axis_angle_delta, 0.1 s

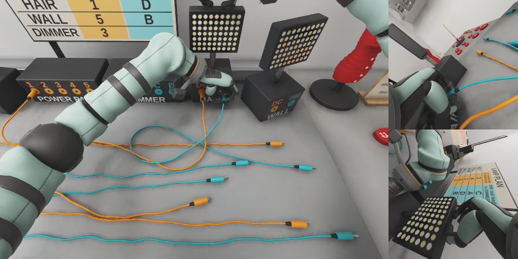R 717 -54 1041, 56 -15 -82, 27 96 1, 8, tips 14 25 90, 15 54 92, 5 37 62. L 621 -86 839, 2 -26 -97, -9 96 -26, 0, tips 11 -30 89, 16 -47 92, 6 -38 53. Base. Head 0 34. Camera 243 -1 1202, 61 0 -79, 0 -100 0

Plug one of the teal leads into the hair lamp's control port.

right position: 0.2 0.0 -0.8; rotation: -0.91 0.39 0.12 0.4; gripper: 1.0; thumb: 0.4 -0.1 0.2; index: -0.1 0.3 0.2; middle: 0.0 0.0 0.0
left position: 0.0 0.4 -0.3; rotation: 0.04 0.91 0.42 0.6; thumb: 0.7 -2.0 -1.3; index: 0.5 2.0 -1.6; middle: 0.0 0.0 0.0
base: 0.0 0.0 0.0
head: -0.2 -0.2
